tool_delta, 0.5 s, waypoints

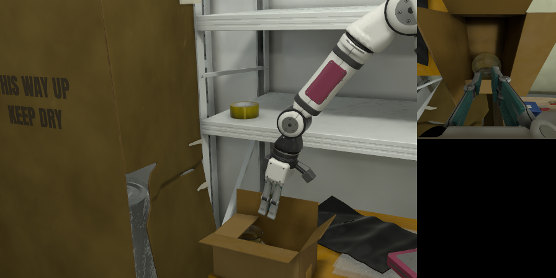R 137 520 1132, -23 97 13, -50 0 -87, 20. Camera 714, -1 28 96, 100 5 0

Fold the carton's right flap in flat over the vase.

R619500451500514500500
